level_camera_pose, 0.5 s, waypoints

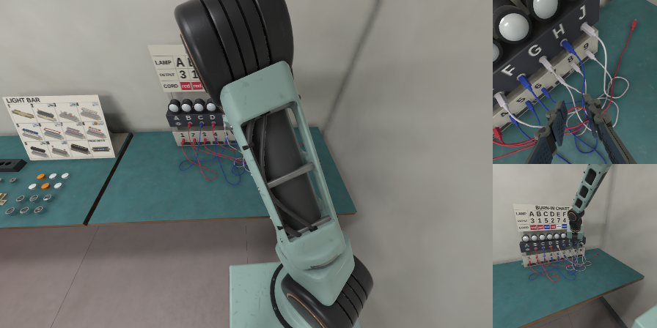R 3 532 610, 18 86 47, 91 3 -40, 30. Camera 708, 0 77 64, 100 0 0
R501633403518586547591503460030

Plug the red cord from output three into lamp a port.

R548638408537587532566499424030
